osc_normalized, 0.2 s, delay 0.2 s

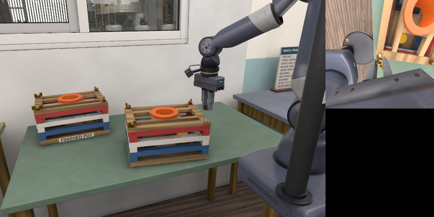R 334 199 228, 0 0 -100, 95 30 0, 17. Base. Camera -453 674 549, 88 -33 -34, -35 -94 0

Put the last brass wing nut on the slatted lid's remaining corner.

[0.003, -0.001, -0.002, 0.000, 0.000, 0.000, 0.76, 0.000, 0.000, 0.000]
